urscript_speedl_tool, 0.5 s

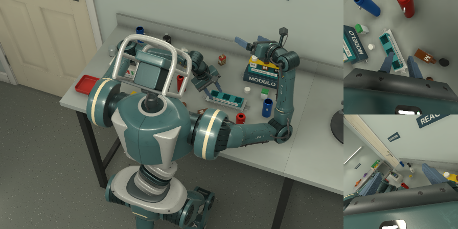R 241 1186 1343, -56 20 81, 80 39 46, 110. L 116 1466 1326, 42 91 -4, -82 36 -43, 38. Base. Camera 2424, -4 77 64, 100 5 0

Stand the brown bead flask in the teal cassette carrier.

speedl(in_tool([0.000, 0.000, 0.000, 0.00, 0.00, 0.00]), a=5) # right
rq_move(0) # right
speedl(in_tool([0.004, 0.102, -0.017, 0.22, -0.19, 1.67]), a=5) # left
rq_move(148) # left
set_base([0.000, 0.000, 0.000])
